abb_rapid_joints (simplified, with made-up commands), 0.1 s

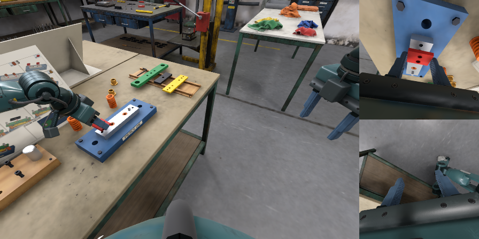R joints 126 70 -113 113 -75 96 -64, 388 -331 213, -1 0 -100, -96 -27 1, 68. L joints 89 65 -96 107 -99 59 13, 511 276 92, 37 -21 -90, 50 86 1, 49. Torso joints 368. Base. Head 0 43. Camera 112 0 481, 73 0 -68, 0 -100 0
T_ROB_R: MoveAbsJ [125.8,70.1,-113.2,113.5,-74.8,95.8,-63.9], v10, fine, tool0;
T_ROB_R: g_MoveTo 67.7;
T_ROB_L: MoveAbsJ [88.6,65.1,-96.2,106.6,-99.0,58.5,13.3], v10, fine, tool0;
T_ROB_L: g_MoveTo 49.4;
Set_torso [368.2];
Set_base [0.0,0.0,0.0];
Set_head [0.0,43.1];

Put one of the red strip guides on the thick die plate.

T_ROB_L: MoveAbsJ [88.3,65.3,-96.1,106.5,-98.6,58.0,13.0], v20, fine, tool0;
T_ROB_L: g_MoveTo 39.7;
Set_base [0.2,0.0,0.0];
